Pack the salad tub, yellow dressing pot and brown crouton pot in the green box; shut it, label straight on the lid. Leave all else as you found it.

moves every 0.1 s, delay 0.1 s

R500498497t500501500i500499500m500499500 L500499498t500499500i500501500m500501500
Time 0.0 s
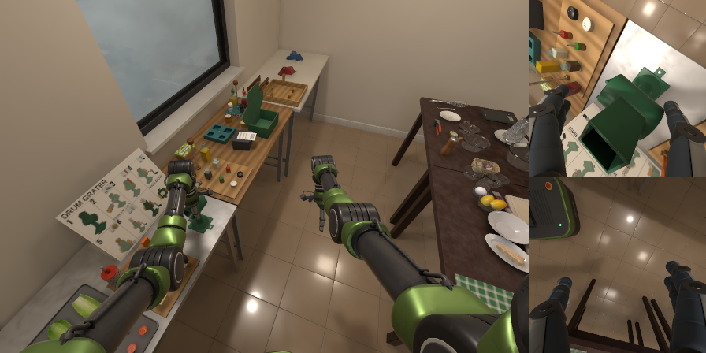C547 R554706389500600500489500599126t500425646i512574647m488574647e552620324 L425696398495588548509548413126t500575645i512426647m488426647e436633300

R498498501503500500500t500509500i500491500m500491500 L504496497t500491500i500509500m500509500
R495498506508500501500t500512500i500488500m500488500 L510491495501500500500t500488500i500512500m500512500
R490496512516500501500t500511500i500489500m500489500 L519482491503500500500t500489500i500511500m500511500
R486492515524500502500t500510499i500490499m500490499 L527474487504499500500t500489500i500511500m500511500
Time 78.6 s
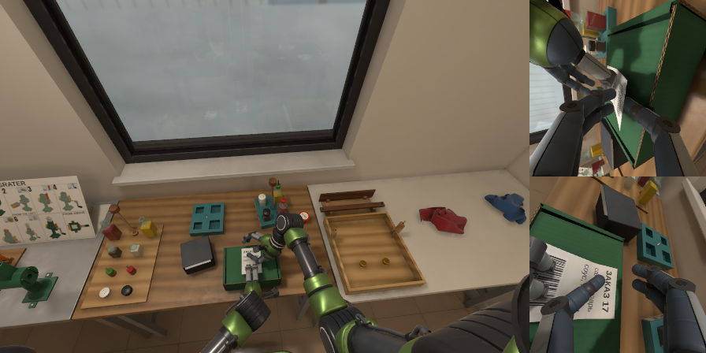C547 R482713352427564524479446581037t500473645i512528646m488527646e545655272 L486714330491547588505588453010t500515646i512487648m488487646e432657227

Rt500493502
hold
Rt500492501 L500500497
L500499496t500501500
L500499495
Rt500492502 L500498494
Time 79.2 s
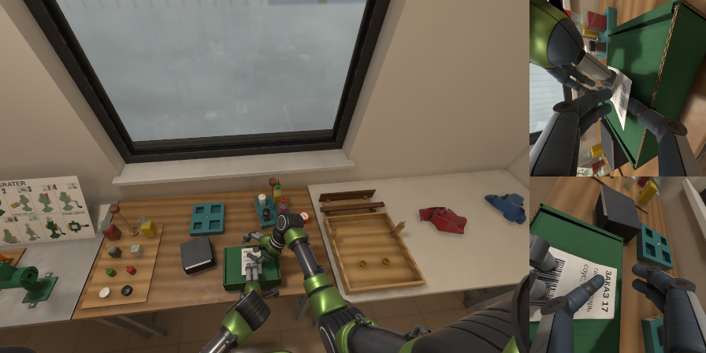C547 R482713352427564524479446581038t500473645i512528646m488527646e545655272 L486713330491547588505588454017t500519645i512484647m488485646e432657227

Rt500492502 L500498493t500499500
Rt500491502 L500498492
L500498491t500498500
L500499491t500497500
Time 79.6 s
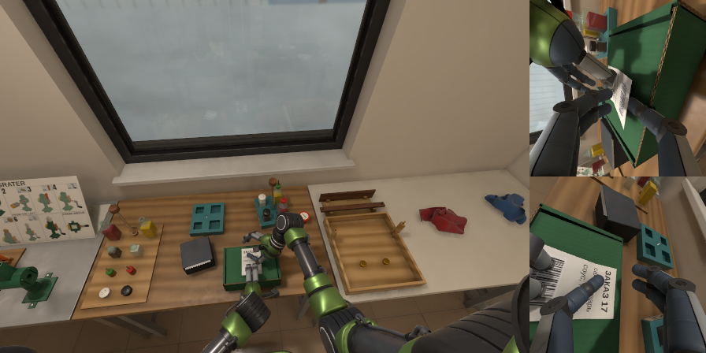C547 R482713352427564524479446582038t500472645i512528646m488527646e545655272 L486713329491546588505589454018t500519646i512484647m488485646e431657227

L500499491499499500500
L500500491t500497499
L500500491t500497498
L500500491t500497498
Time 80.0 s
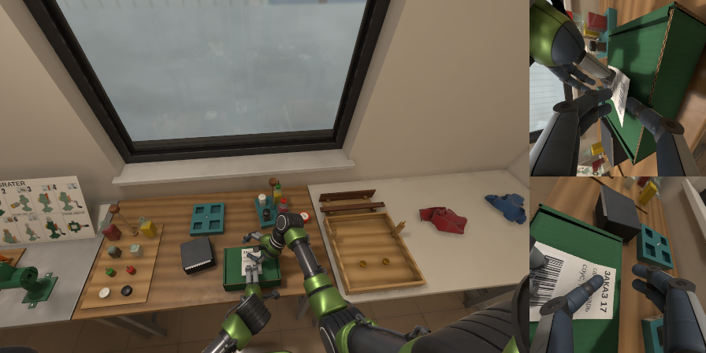C547 R482713352427564523479446582039t500472645i512528646m488527646e545655272 L486713328491546588505589454016t500518647i512484647m488485646e431657226

Rt500492502 L500499491t500497498
L500499490t500497498
hold
Lt500499499
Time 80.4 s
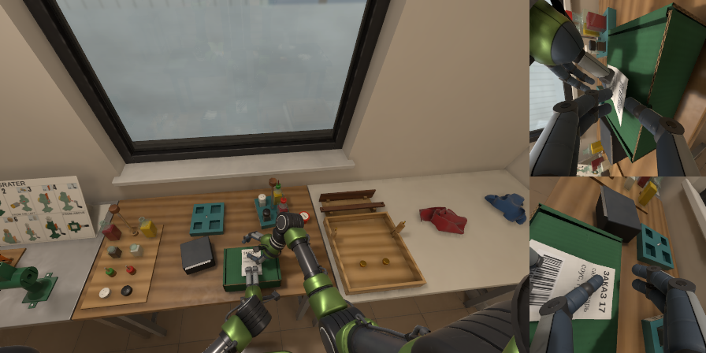C547 R482713352427564523479446582039t500471646i512528646m488527646e545655272 L487713326491547588505588454014t500516645i512484647m488485646e430656226

L500500499t500501501
Lt500502501
hold
hold
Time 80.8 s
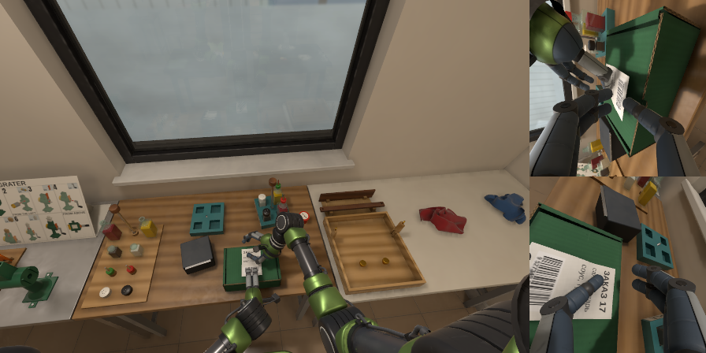C547 R482713353427564524479446581039t500472646i512528646m488527646e545655273 L487713325491547588505588453014t500516645i512484647m488485646e429656226

hold
hold
hold
hold
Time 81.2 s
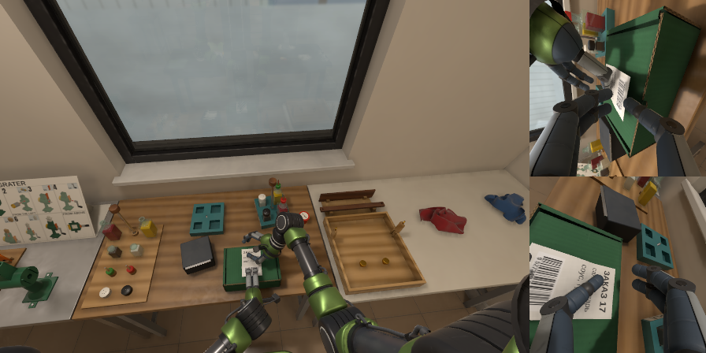C547 R482713353427564524479446581039t500472646i512528646m488527646e545655273 L487713325491547588505588453015t500516645i512484647m488485646e429656226

hold
L500500499t500509500i500492500m500491500
L500500497t500517500i500483500m500483500
L500500495t500524500i500476500m500476500
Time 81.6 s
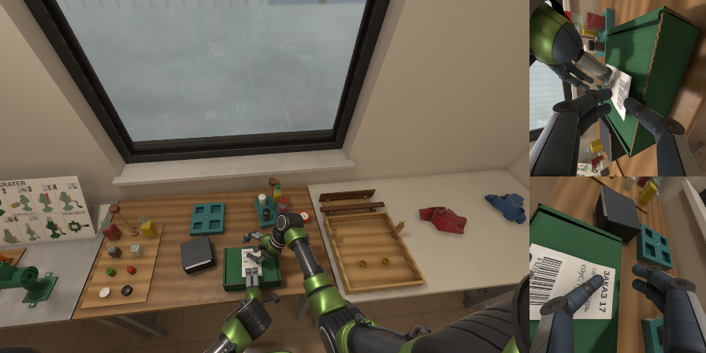C547 R482713353427564524479446582039t500472646i512528646m488527646e545655273 L487713325491547588505588453018t500518645i512483647m488483646e429656226

L501499491t500525500i500474500m500474500
L500498484t500526500
R500504500 L499496477500501500500t500527499
R500500500 L495489470501502500500
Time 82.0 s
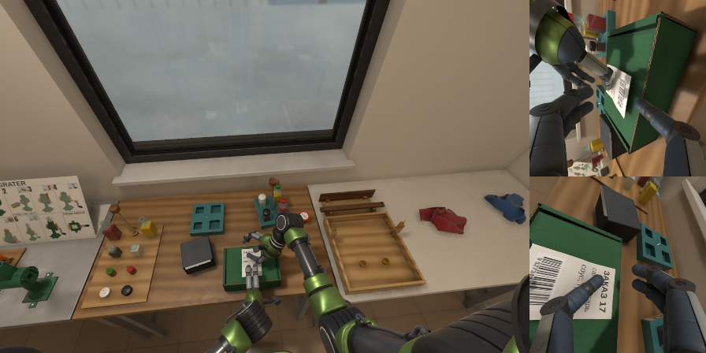C547 R482713353427564524479446581039t500472646i512528646m488527646e545655273 L487712322491547588505588453072t500543646i512454647m488454647e427656225

R500496499 L489480465502504500500t500503500
R500493495 L479474461504506500500t500495501
R501490489 L470470458505508500500
R502491482 L464467457506510500500
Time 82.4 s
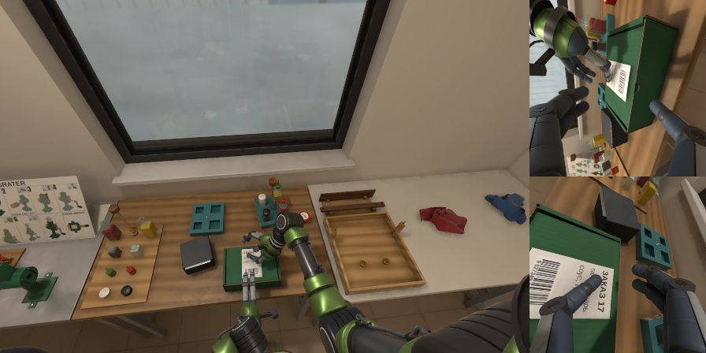C547 R482712352427564524479446581043t500467647i512528646m488527646e545655271 L484707312494546589504589455084t500553645i512452647m488452646e418653220

R502495478501501500500t500503499 L462466457506510500500t500498500
R502502479t500506498 L467470464506509500500
R502508485500501500500t500507498 L474476472505507500500
R502510492t500504499 L484486483
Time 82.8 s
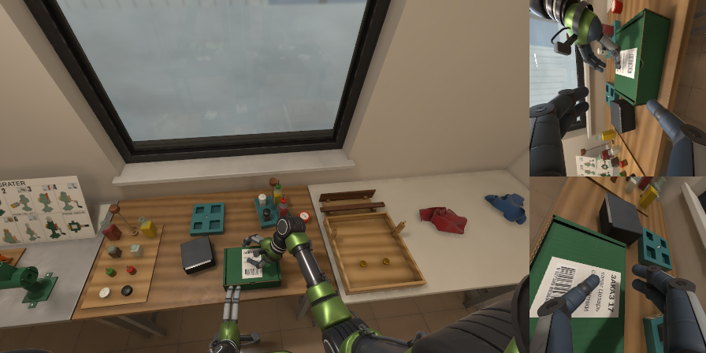C547 R483710347427564525480445581043t500467646i512528646m488527646e547657266 L474697299503540591499592460080t500549645i512452647m488452646e399643213

R502511496t500502500
hold
hold
R501498499 L501499499
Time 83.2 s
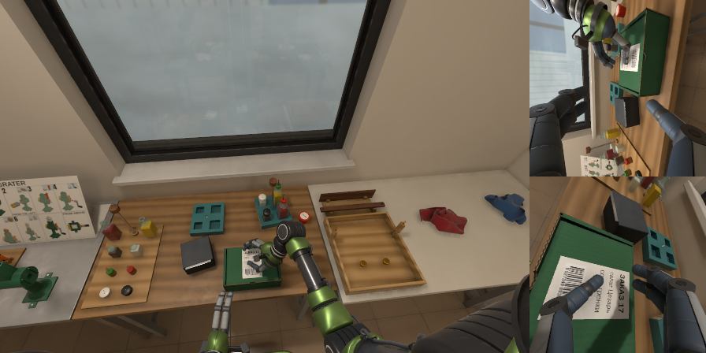C547 R483713344427564525480446582038t500472645i512528646m488527646e548657264 L469693295507538592498593462080t500549645i512452647m488452646e391638212

R501493498
R501489494
R502488489
R503492481
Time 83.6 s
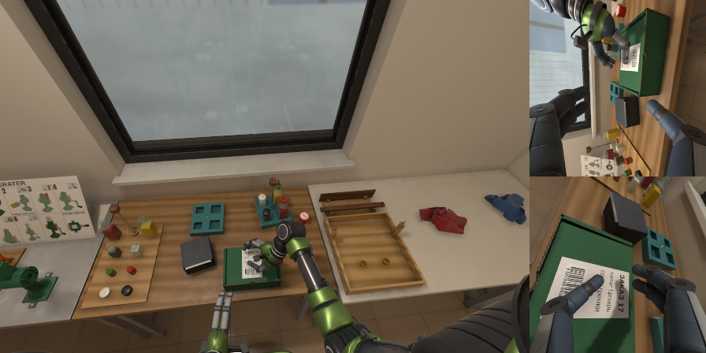C547 R483711344427564525480446582039t500472646i512528646m488527646e548657262 L469693295507538592498593462080t500549645i512452647m488452646e391638212

R503497475
R503504476
R502509481
R501511489
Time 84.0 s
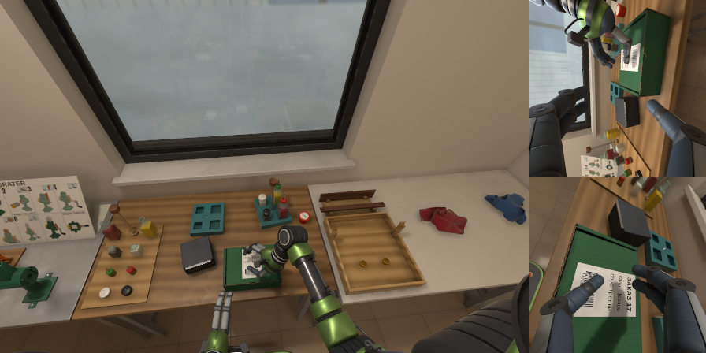C547 R484710338428564525480446581039t500472646i512528646m488527646e550658257 L469693295506538592498593462080t500549645i512452647m488452646e391638212

R501511494
hold
hold
R501495500
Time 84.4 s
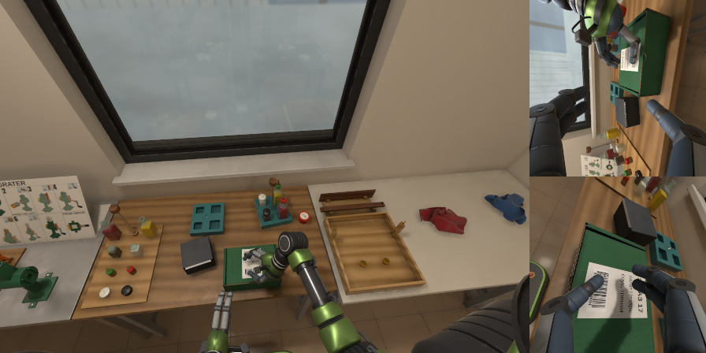C547 R484713335427564525480446582038t500472645i512528646m488527646e551658255 L469693295506538592498593462080t500549645i512452647m488452646e391638212

R503487500
R508477501502501500500
R515470502503503501500
R528469504505505502500
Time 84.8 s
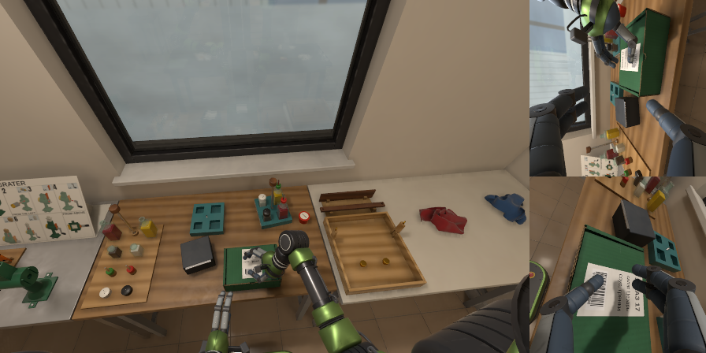C547 R485709335428564526480445581039t500472646i512528646m488527646e551658254 L469693295506538592498593462080t500549645i512452647m488452646e391638212

R540470506507508503500
R551473508508510504500
R557475510509511504500
R561476511510512504500
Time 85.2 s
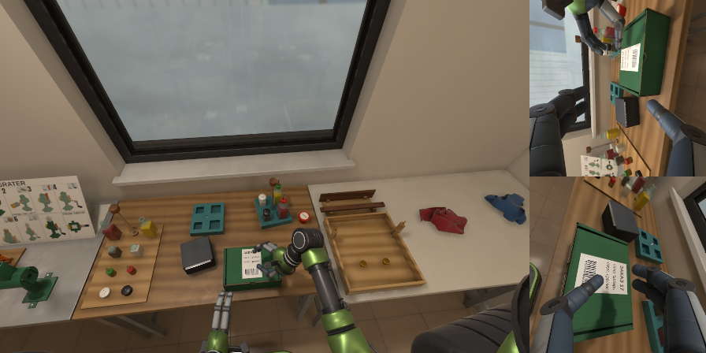C547 R497700338428559536489439578039t500472646i512528646m488527646e553658246 L469693295507538592498593462080t500549645i512452647m488452646e391638212

R560477511510512504500
R552480509509511503500
R541483507507508502500
R526490504505505501500
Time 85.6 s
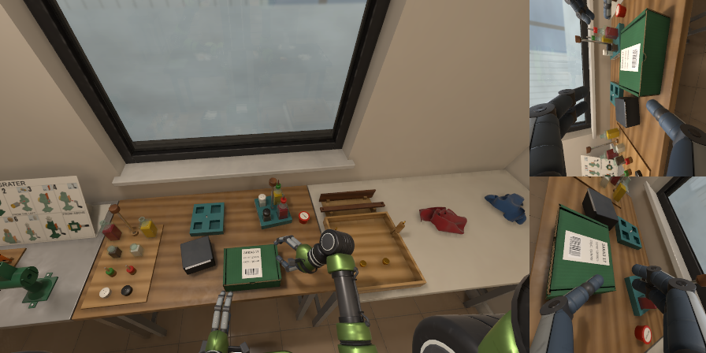C547 R514693342431553549500432573039t500472646i512528646m488527646e552658241 L469693295507538592498593462080t500549645i512452647m488452646e391638212

R514494502
hold
hold
hold
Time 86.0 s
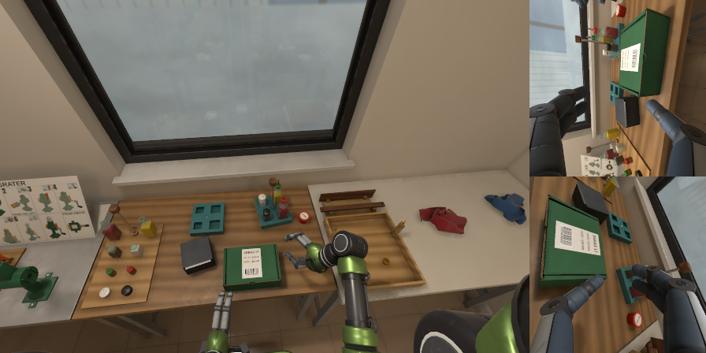C547 R520691343432550554504429570039t500472646i512528646m488527646e551657240 L469693295506538592498593462080t500549645i512452647m488452646e391638212

R500500499
hold
L501500498
hold
L501500498
hold
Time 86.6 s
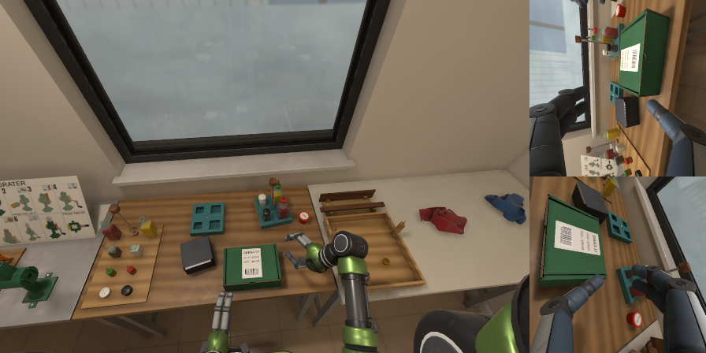C547 R520691343432550554504429570039t500472646i512528646m488527646e551657239 L470693295506538592498593462080t500549645i512452647m488452646e391638213

hold
hold
hold
hold
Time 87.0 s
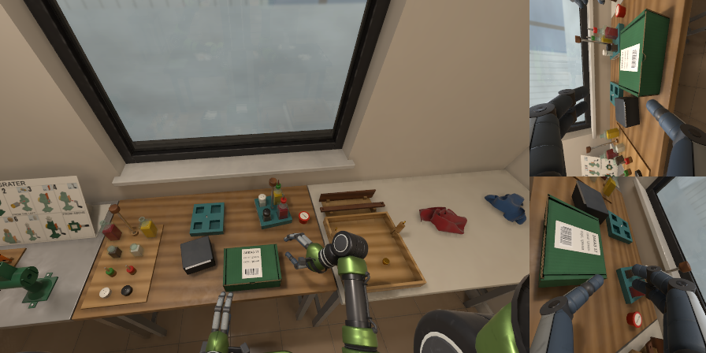C547 R520691343432550554504429570039t500472646i512528646m488527646e551657239 L470693295506538592498593462080t500549645i512452647m488452646e391638213

hold
hold
hold
hold
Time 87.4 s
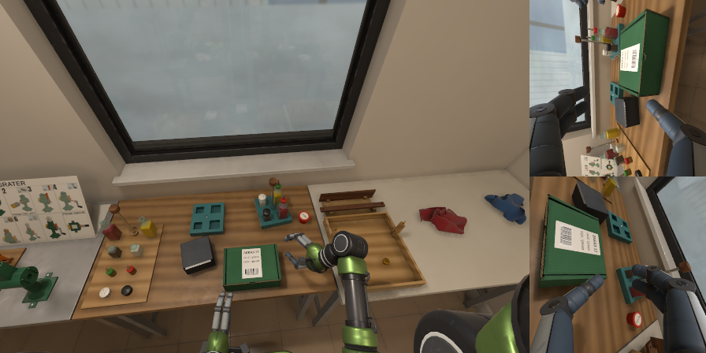C547 R520691343432550554504429570039t500472646i512528646m488527646e551657239 L470693295506538592498593462080t500549645i512452647m488452646e391638213

done
